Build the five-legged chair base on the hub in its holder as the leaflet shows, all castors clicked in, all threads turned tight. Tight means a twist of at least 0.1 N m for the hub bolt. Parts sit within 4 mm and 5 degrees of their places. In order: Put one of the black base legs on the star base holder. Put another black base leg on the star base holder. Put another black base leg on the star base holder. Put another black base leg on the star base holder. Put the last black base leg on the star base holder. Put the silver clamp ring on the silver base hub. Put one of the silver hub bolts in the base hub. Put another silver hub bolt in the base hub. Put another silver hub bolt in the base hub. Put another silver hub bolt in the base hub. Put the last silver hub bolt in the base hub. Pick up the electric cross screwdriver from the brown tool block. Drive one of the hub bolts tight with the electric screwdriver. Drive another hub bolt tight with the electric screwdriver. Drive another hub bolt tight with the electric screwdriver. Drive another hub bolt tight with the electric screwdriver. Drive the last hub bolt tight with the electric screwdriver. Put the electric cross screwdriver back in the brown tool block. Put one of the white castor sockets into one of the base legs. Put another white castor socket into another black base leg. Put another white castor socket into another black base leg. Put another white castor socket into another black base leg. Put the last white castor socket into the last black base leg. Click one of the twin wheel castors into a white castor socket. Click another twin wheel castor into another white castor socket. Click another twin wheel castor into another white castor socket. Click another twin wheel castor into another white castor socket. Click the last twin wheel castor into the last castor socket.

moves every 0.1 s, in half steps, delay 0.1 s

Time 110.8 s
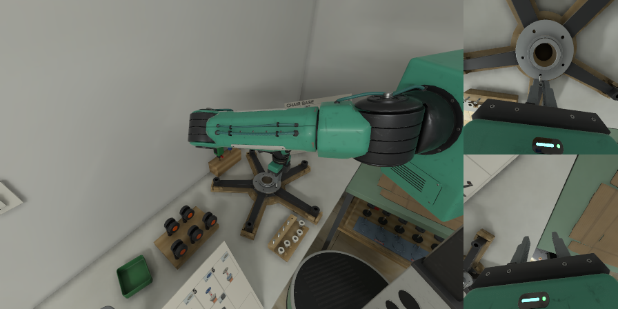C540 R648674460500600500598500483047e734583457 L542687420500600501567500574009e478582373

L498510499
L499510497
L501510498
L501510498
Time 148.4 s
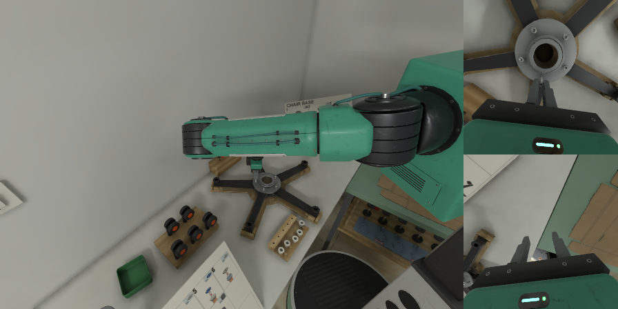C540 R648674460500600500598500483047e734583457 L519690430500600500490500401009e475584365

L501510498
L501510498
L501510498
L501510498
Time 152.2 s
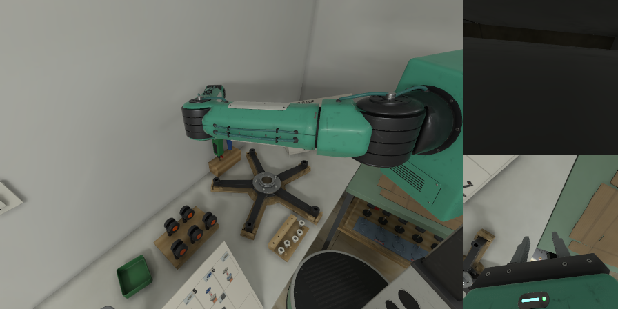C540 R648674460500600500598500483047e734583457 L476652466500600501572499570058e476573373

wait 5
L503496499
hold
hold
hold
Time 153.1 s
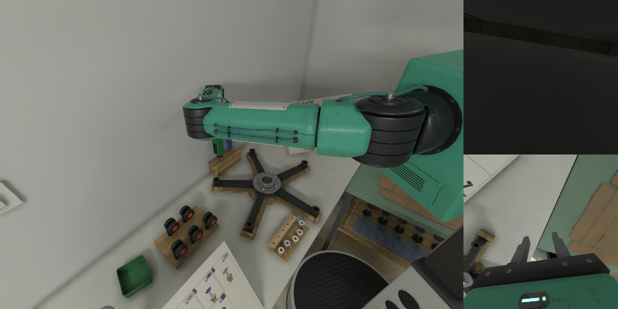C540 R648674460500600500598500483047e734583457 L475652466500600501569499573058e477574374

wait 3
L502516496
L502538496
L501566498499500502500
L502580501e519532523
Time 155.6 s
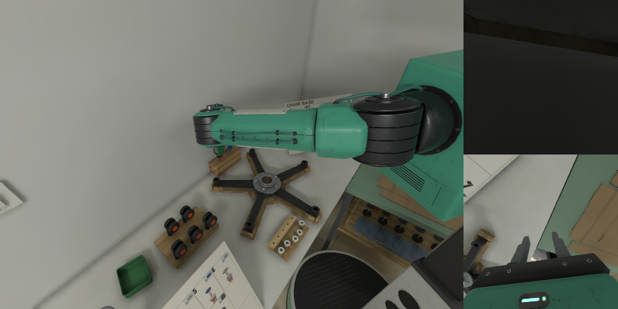C540 R648674460500600500598500483047e734583457 L475675466500600501569500573042e481584379

L503468499
L503438499
L503408499e486456492
L506400496
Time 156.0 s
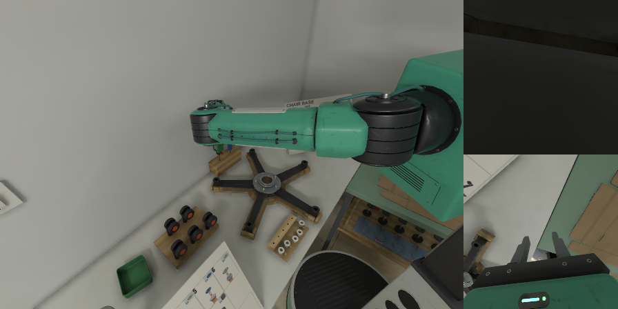C540 R647674460500600500598500483047e734583457 L475668466499600501569500573042e480582377

L523422481
L545458462
L572486439
L591492425
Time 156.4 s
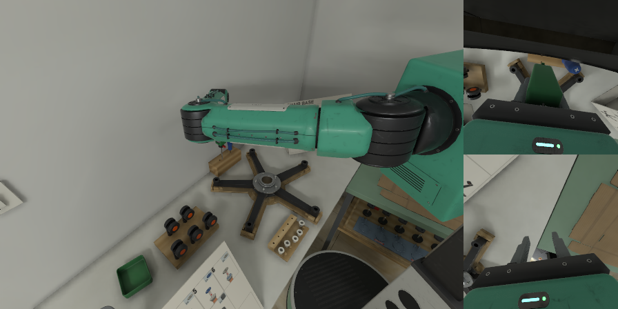C540 R648674460500600500598500483047e734583457 L481655461499600501569500573042e476574371

L602498414e483492452
L604500413499500497500e487494458
L604502413e490496466
L601504416
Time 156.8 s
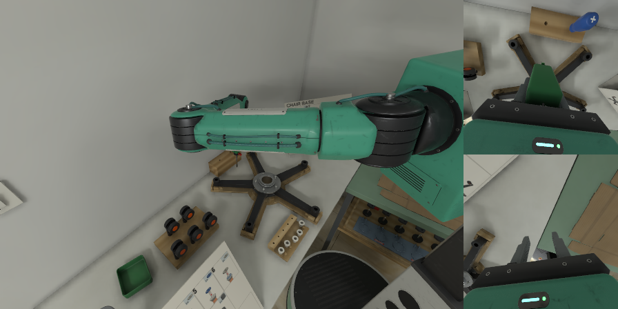C540 R648674460500600500598500483047e734583457 L502655444500600501569500573042e472572360

L590504426
L575504438
L553508455
L534510470
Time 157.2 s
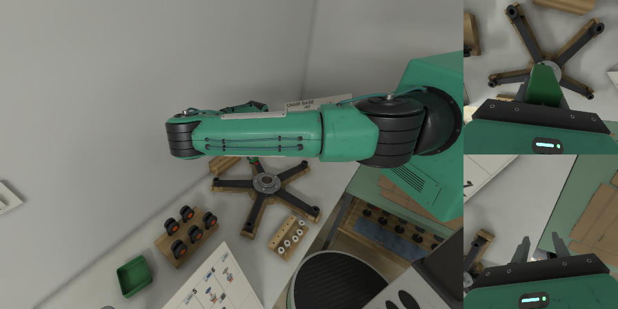C540 R648674460500600500598500483047e734583457 L518657430500600501569500573042e470573354

L517506485
hold
hold
L503496499500500500500
hold
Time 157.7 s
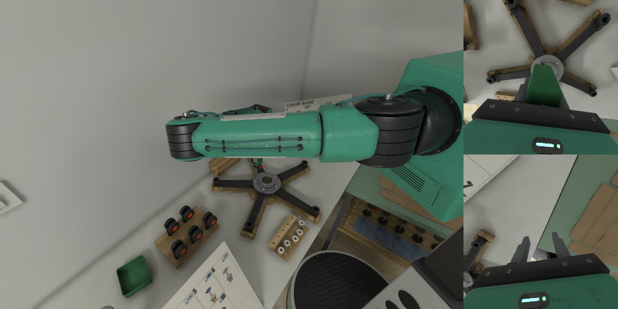C540 R648674460500600500598500483047e734583457 L521658427500600500569500573042e470574354

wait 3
L500498500
L501504503
L502508501
L502510501
L501510498
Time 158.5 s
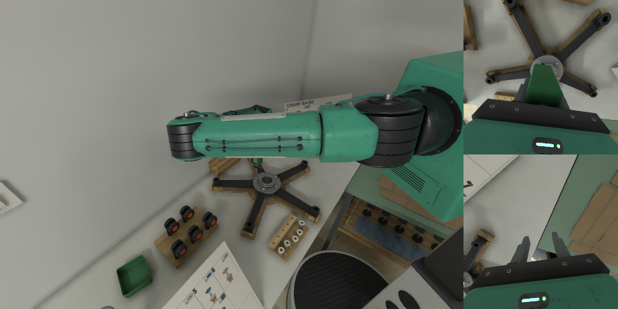C540 R648674460500600500598500483047e734583457 L521660428500600500569500573042e471575355

L501512498500502500500
L501514498
hold
L501512498501502498500
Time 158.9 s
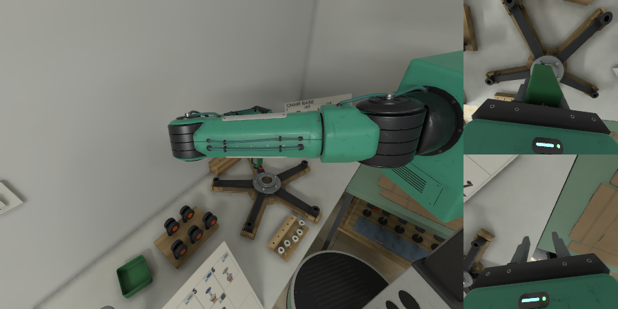C540 R648673460500600500598500483047e734583457 L521660428500600500569500572042e471575355

hold
L499512497503502499500
hold
L501512498
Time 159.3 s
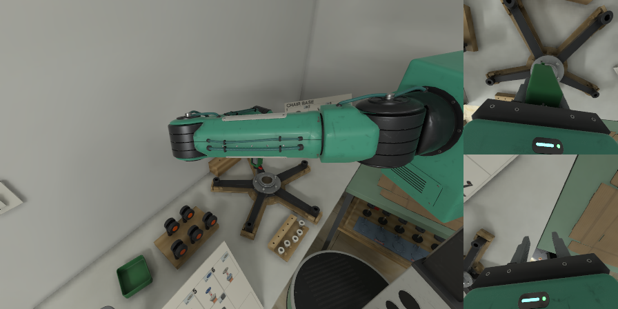C540 R648674460500600500598500483047e734583457 L521661428500600499570500572042e471576355

hold
L501512498501502498500
hold
L501512498503502499500
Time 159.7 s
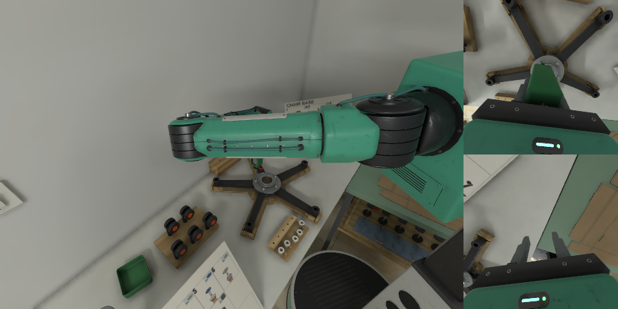C540 R648674460500600500598500483047e734583457 L521661428500600499570500571042e471576355

hold
L501512498503502499500
hold
L501512498503502499500
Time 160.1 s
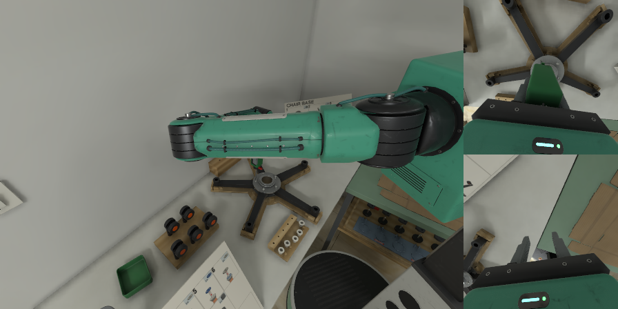C540 R648674460500600500598500483047e734583457 L521661428500600500571500571042e471576355

L501512498
hold
L501512498503502499500
hold
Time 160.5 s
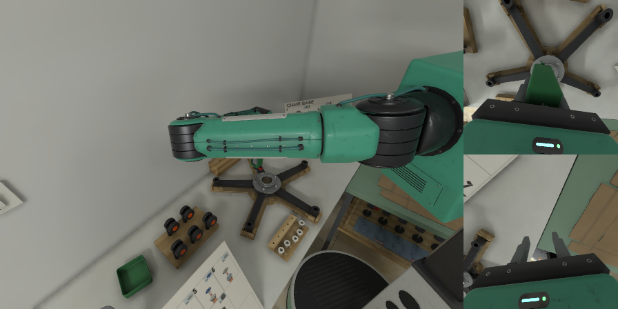C540 R648674460500600500598500483047e734583457 L521661428500600500571500570042e471576355

L501512498501502498500
L501512498501502498500
L501512498
L501512498503502499500
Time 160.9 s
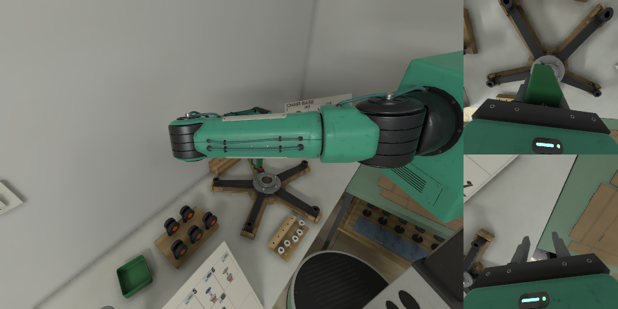C540 R648674460500600500598500483047e734583457 L521662428500600499572500569042e471576355

L501512498
L501512498
hold
L500498500500502500500
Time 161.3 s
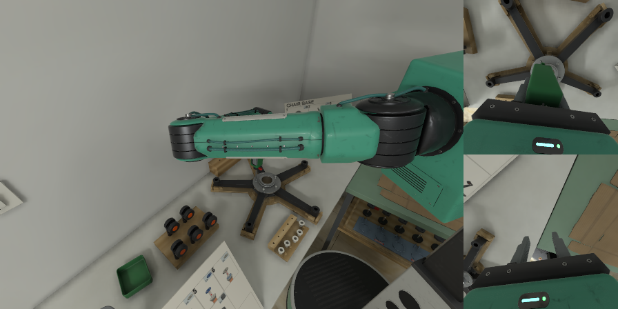C540 R648674460500600500598500483047e734583457 L521662428500600500571500570042e471576355

hold
hold
hold
hold
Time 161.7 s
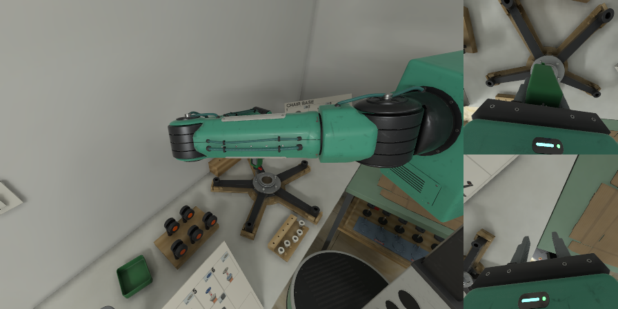C540 R647674460500600500598500483047e734583457 L521662428500600499571500570042e471576355

L501498498502492501500
L503496499502482501500
L502492501502484501500
L502484501
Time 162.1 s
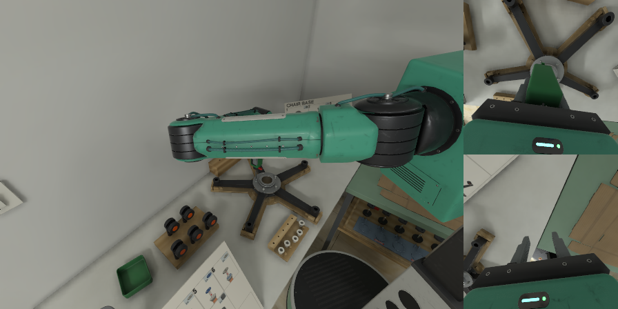C540 R648674460500600500598500483047e734583457 L521662428500600500567500575042e471576355

L503472499
L509462495
L530460484500502500500
L556464473500504500500
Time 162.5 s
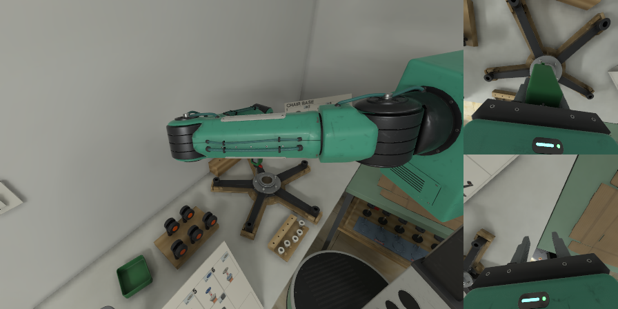C540 R648674460500600500598500483047e734583457 L522657428500600500564500577042e470575354

L577478464502506501500
L587492462502508501500e509508532
L580506461500508500500e513514538
L562514469500506500500e511514532
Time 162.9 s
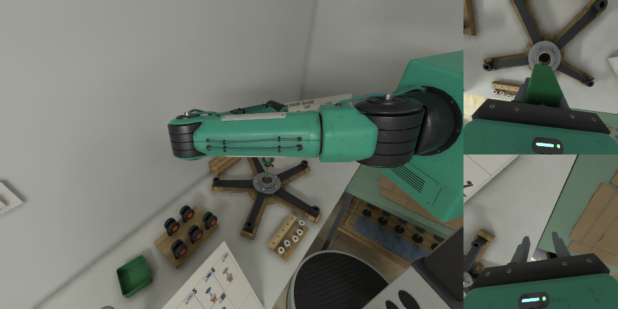C540 R648674460500600500598500483047e734583457 L536653421500600501567499574042e471575357

L536522480500504500500
L516522492
L504514495
hold
